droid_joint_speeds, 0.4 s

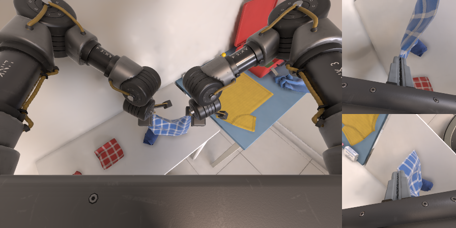R joints 92 6 -118 123 -76 -33 118, 440 -101 1031, 37 -1 -93, -93 1 -37, 2. L joints 93 5 -119 123 -73 -33 117, 441 93 1030, 37 0 -93, -93 1 -37, 2. Torso joints 917. Base. Head 0 60. Camera 117 0 1596, 50 0 -87, 0 -100 0

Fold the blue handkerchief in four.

[0.01, 0.01, 0.01, 0.00, 0.00, 0.02, -0.01, 1.00, 0.02, 0.00, 0.01, 0.01, 0.00, 0.02, 0.00, 1.00, 0.047, 0.000, 0.000, 0.000, 0.00, 0.00]
